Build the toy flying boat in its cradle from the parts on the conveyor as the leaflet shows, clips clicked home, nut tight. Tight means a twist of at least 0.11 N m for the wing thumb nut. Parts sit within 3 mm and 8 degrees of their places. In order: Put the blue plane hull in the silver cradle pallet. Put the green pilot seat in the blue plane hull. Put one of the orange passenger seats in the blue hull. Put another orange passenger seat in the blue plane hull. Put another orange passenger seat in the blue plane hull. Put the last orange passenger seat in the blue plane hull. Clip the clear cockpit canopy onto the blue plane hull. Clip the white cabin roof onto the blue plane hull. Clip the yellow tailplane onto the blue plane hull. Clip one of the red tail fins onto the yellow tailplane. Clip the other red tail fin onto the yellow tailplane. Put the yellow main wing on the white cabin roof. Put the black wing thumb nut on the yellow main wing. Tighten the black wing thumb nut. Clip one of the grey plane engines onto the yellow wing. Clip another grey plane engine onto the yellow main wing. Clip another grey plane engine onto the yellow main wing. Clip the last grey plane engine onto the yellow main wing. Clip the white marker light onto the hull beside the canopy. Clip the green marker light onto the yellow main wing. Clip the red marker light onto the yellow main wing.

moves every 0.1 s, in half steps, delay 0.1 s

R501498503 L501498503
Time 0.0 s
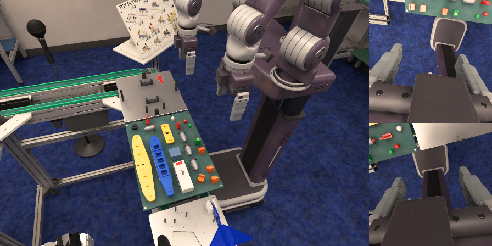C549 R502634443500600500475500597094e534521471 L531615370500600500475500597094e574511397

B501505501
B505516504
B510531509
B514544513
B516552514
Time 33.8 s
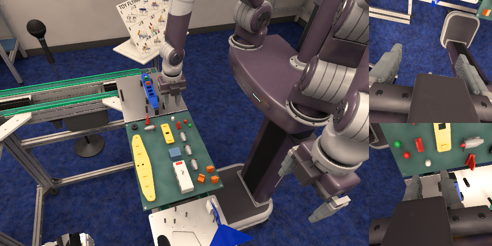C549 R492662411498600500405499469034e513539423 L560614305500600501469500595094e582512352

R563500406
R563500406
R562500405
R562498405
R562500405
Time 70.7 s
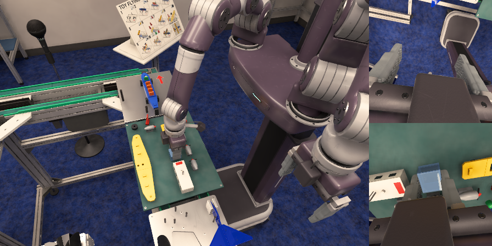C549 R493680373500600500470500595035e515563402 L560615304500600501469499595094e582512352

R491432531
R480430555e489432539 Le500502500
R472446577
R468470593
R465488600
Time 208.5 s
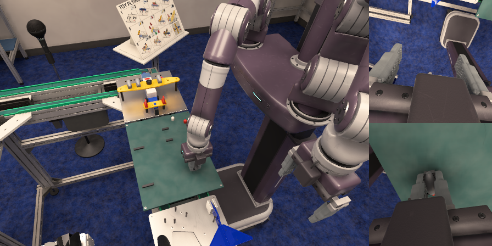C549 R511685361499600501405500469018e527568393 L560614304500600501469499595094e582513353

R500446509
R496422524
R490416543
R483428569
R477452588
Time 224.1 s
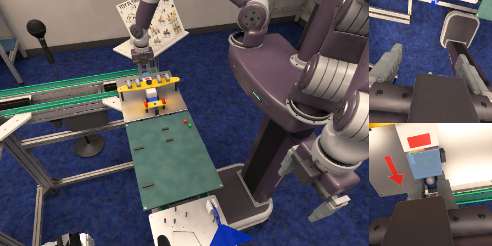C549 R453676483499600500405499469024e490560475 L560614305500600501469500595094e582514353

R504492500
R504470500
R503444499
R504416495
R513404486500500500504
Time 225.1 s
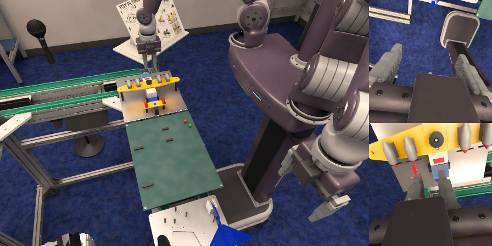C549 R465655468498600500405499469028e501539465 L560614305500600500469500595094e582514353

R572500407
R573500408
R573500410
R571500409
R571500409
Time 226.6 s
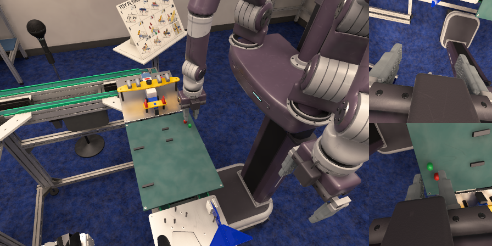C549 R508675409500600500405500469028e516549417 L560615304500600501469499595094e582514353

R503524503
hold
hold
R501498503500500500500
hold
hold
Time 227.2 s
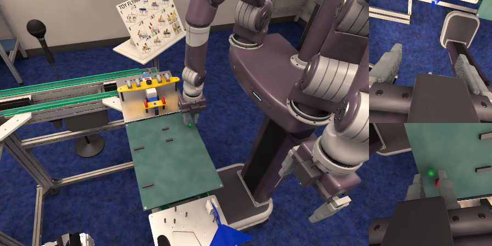C549 R508678409500600500405499469028e515552416 L560614305500600501469499595094e582514353

hold
hold
R502514501e488514488 Le500502500
R502528501e482528481
R501532503e485530485
R501524503e489524491
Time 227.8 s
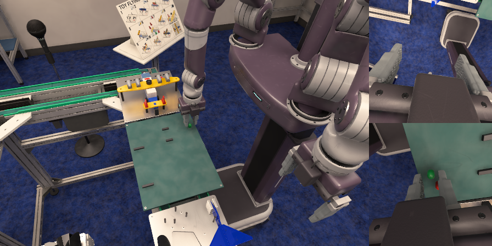C549 R508681409500600500405500469028e513555414 L560614305500600501469499595094e582514353

R501514503e493514495
R502506501e496506498
Re498502499
hold
hold
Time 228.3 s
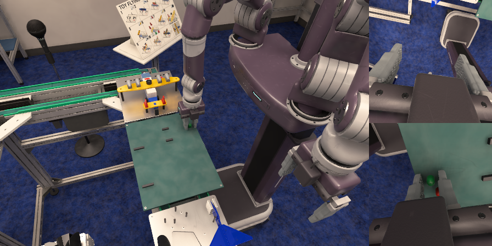C549 R508685409500600500405500469028e511558413 L560614305500600501469499595094e582514353

R501500503500500500482
hold
hold
hold
R501498503500500500496
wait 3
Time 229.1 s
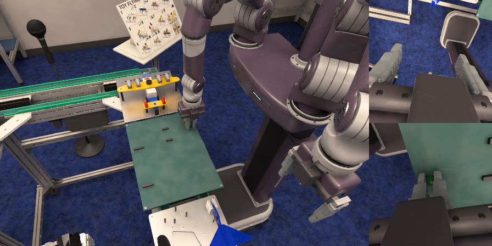C549 R508685409500600500405500469013e511558413 L560614304500600501469499595094e582514353

R500476504 Le504512506
R500450509e509452515 Le503514508
R497426523e502428525 Le502510505
R492416538
R484428561
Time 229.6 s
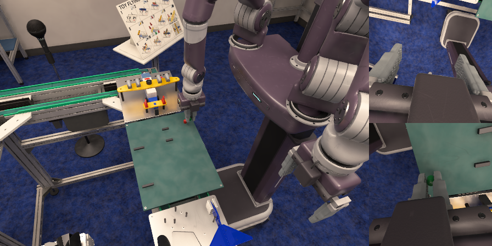C549 R507672413499600499405499469013e513545419 L560614304500600501469499595094e583515354

R479448583
R475472596
R471488601
R468494602
R468494602502498501500
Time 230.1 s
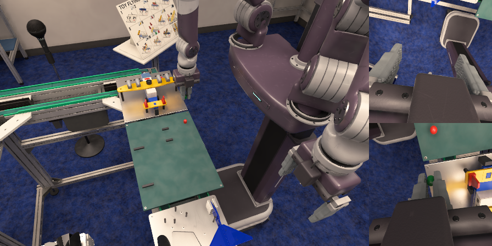C549 R502665434500600499405500469013e508539435 L560614305500600501469499595094e583515354

R468494602
R467494599
R470494592
R473494580
R481494559
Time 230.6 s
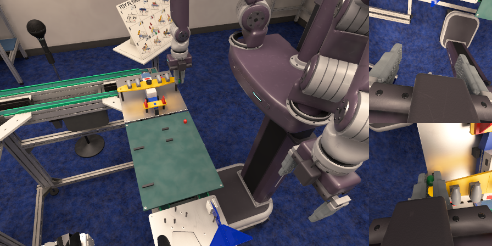C549 R495665459500600499405500468013e503539458 L560614305500600501469499595094e583515354

R487494540
R491496520
hold
R499498502
hold
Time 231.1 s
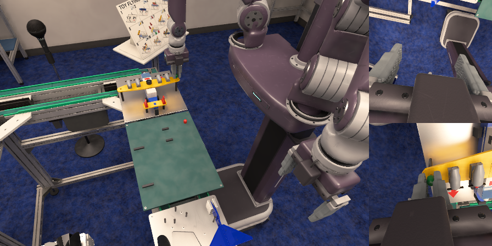C549 R492665466499600500405500468013e502538465 L560614305500600501469499595094e583515354

hold
R502502501
R500504500
R500506500
R502506501
R502506501
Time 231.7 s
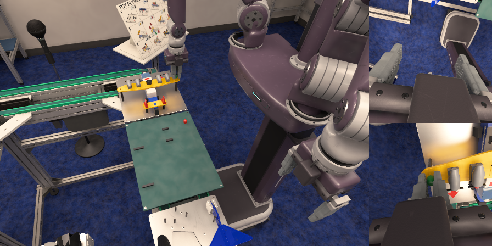C549 R492666466500600500405500468013e502540465 L560614305500600501469500595094e583515354

R502506501
R502508501
R500508500
R502506501
hold
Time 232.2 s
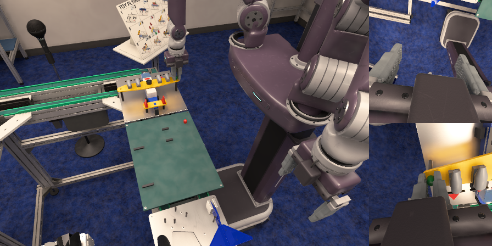C549 R492668467499600500405500468013e502541465 L560614305500600501469499595094e583515354

R500502500
R500498500
hold
hold
hold
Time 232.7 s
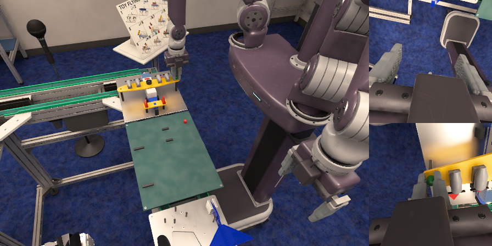C549 R492668467500600500405500468013e502541465 L560614305500600501469500595094e583515354

R502498501499500502509
hold
R502496501500500500500
R502494501501500498509
hold
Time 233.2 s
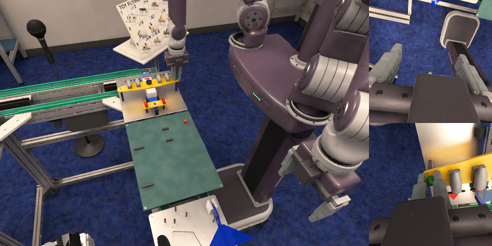C549 R492667467499600500405499468014e502541465 L560614305500600501469500595094e583515354

hold
hold
hold
R502500501
R502502501500500500514
R502500501499500502510
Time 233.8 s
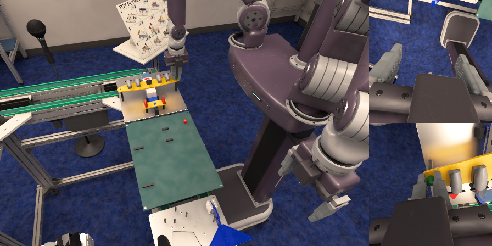C549 R492668467500600500405500468014e501541465 L560614305500600501469500595094e583515354

hold
R502500501500500500500
R500496500
R502478496
R506464487
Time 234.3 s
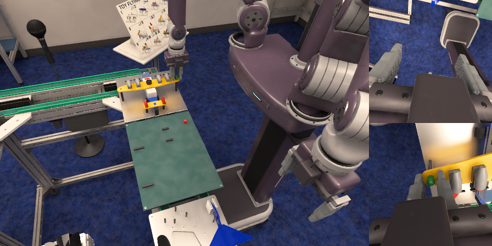C549 R492667467499600500405499468024e502541465 L560614305500600501469500595094e583515354

R513470455
R519484421500500500504
R523494403
R527498398
R526500400
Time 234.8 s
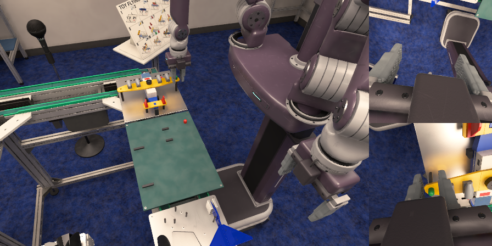C549 R494661452499600501405499468028e506535453 L560614305500600500469500595094e583515354

R527502403
R527506403
R527512403498502499500
R526530411
R524548425
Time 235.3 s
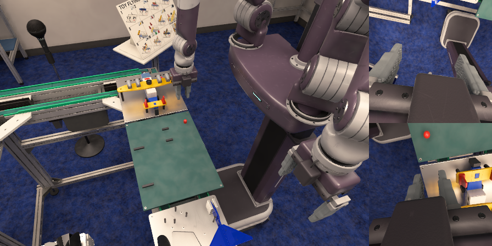C549 R500661426499600501405500469028e512536432 L560614305500600500469500595094e583515354

R515562456
R508566486
R503556503
R502540505
R501520503
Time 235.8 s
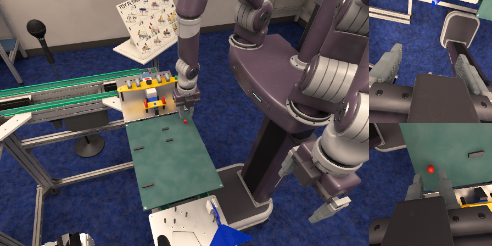C549 R503676415500600500405500469028e508549419 L560615304500600501469499595094e583515354

hold
hold
hold
hold
hold
R500498504
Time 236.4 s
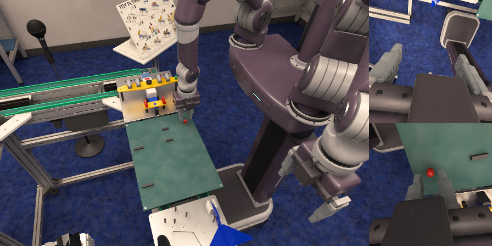C549 R503678415500600500405500469028e507551418 L560614305500600501469499595094e583515354

hold
hold
hold
R504514502
R504528502
R502530501
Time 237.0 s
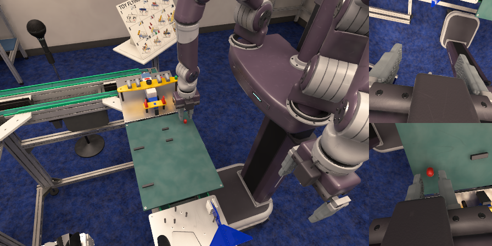C549 R503679415500600500405500469028e507552418 L560614305500600501469499595094e583515354

R500524500
R501514503
R501506503
hold
hold
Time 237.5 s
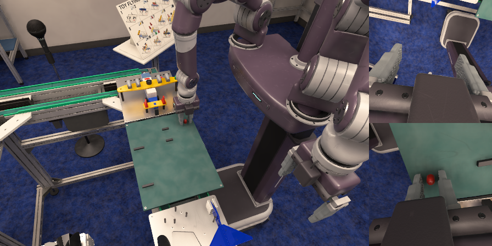C549 R503685415500600500405500469028e505558417 L560614305500600501469499595094e583515354

R501500503500500500481
hold
hold
hold
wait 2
R501472503
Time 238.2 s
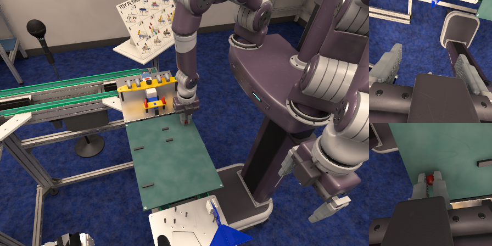C549 R503685415500600500405500469013e505558417 L560614305500600501469499595094e583515354

R498446504
R490420507
R477408512
R457412523500500500500
R436428531
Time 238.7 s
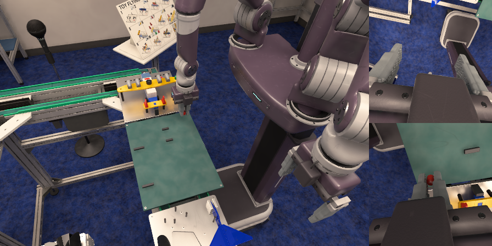C549 R500670416499600500405499469013e509544423 L560615304500600501469499595094e583515354

R418454538
R405476543
R399492545
R399498545
R401500546501498503500
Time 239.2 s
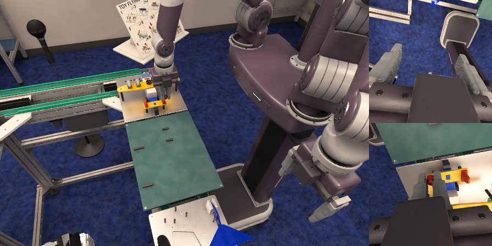C549 R479660426500600499405500469013e504538436 L560614305500600501469499595094e583515354

R400498548
R400498548
R401498546
R401500546
R402502544
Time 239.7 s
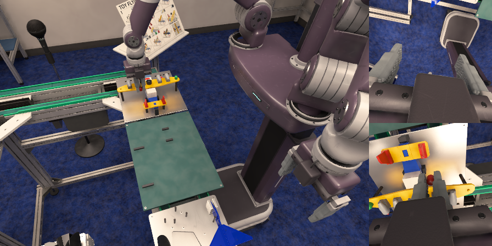C549 R451660439500600500405500468013e492549447 L560614305500600501469499595094e583515354

R412506542
R426512535
R453520523
R478524510
R495516502
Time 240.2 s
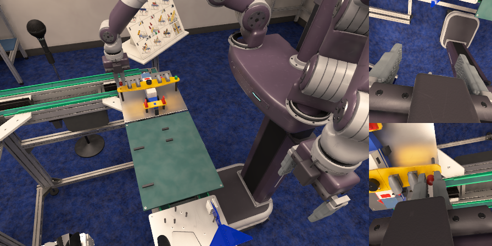C549 R433662447500600500405500468013e486559452 L560614305500600501469500595094e583515354

hold
hold
hold
hold
hold
hold
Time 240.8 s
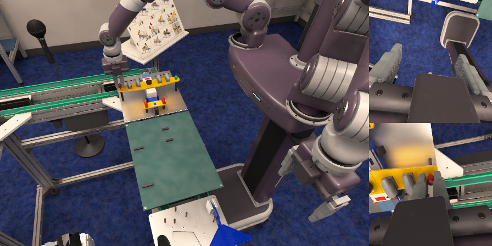C549 R432665447499600500405499468013e485561452 L560614305500600501469500595094e583515354

hold
R503498499
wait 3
R502502501
R502504501501498498500
R502506501
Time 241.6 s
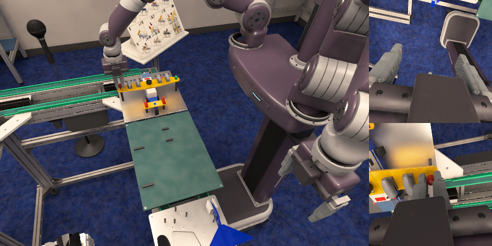C549 R432665447499600500405499468013e485561451 L560614305500600501469500595094e583515354

R502506501
R502506501
R502506501
R502508501
R502512501
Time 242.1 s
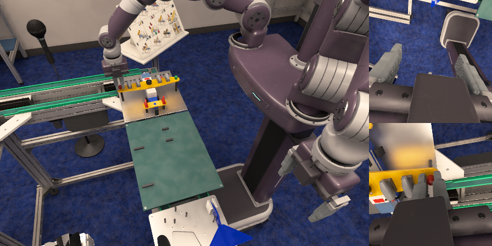C549 R432667447500600500405500468013e484564451 L560614305500600501469499595094e583515354

R502506501
hold
R502502501
R502500501
R504498502
hold
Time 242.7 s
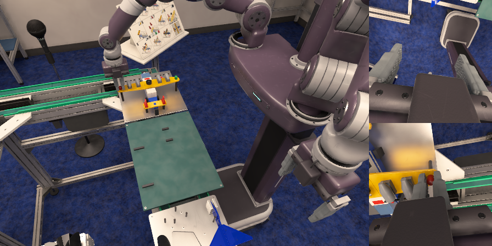C549 R432668447500600500405500468013e484564451 L560614305500600501469499595094e583515354

hold
R502498501500500500509
hold
R502496501
R502494501500500500509
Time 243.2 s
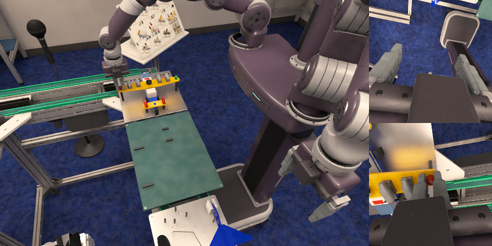C549 R432667447500600500405500468014e484564451 L560614305500600501469500595094e583515354

hold
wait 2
R502498501
R502500501499500502514
R502500501500500500510
hold
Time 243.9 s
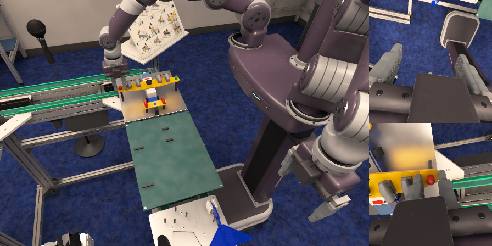C549 R432667447499600500405499468028e484564451 L560614305500600501469500595094e583515354

R502500501500500500500
R502496501
R504476502
R504450502
R510424502500502500500
